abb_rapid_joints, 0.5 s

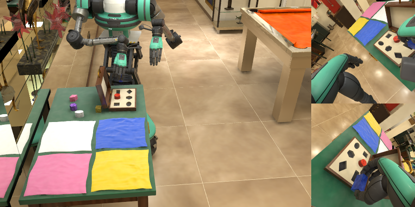R joints 58 5 -81 97 17 -96 67, 419 107 908, 3 -18 -98, 98 19 0, 42, tips 15 19 124, 21 76 125, 4 76 126, -12 70 122, -28 72 109. L joints -7 35 19 144 37 -96 17, 363 300 1006, 0 0 -100, -100 0 0, 96, tips 15 12 123, 21 -106 124, 4 -106 125, -13 -107 122, -28 -104 102. Torso joints 314. Base. Camera 2133 555 1806, -84 -11 -53, -13 99 0
T_ROB_R: MoveAbsJ [58.1,4.9,-80.9,97.1,17.0,-96.5,66.8], vmax, fine, tool0;
T_ROB_R: g_MoveTo 42.0;
T_ROB_R: Set_thumb [15.1,19.0,124.3];
T_ROB_R: Set_index [20.7,75.8,125.4];
T_ROB_R: Set_middle [4.2,76.1,125.7];
T_ROB_R: Set_ring [-12.3,70.3,121.7];
T_ROB_R: Set_little [-27.7,72.4,109.5];
T_ROB_L: MoveAbsJ [-7.4,34.7,19.2,143.6,37.5,-96.1,17.4], vmax, fine, tool0;
T_ROB_L: g_MoveTo 96.0;
T_ROB_L: Set_thumb [15.0,12.0,123.1];
T_ROB_L: Set_index [21.1,-105.7,124.2];
T_ROB_L: Set_middle [4.0,-106.2,125.3];
T_ROB_L: Set_ring [-12.6,-106.9,121.5];
T_ROB_L: Set_little [-28.2,-104.4,102.2];
Set_torso [314.4];
Set_base [0.0,0.0,0.0];

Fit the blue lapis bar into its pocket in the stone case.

T_ROB_R: MoveAbsJ [57.4,4.8,-81.2,85.7,16.0,-85.1,64.1], vmax, fine, tool0;
T_ROB_R: g_MoveTo 27.4;
T_ROB_R: Set_thumb [16.1,36.2,121.0];
T_ROB_R: Set_index [20.3,64.8,123.4];
T_ROB_R: Set_middle [4.6,69.1,124.2];
T_ROB_R: Set_ring [-12.4,70.9,121.7];
T_ROB_R: Set_little [-27.3,72.9,109.6];
T_ROB_L: MoveAbsJ [-7.4,34.6,19.2,143.6,37.4,-96.0,17.3], vmax, fine, tool0;
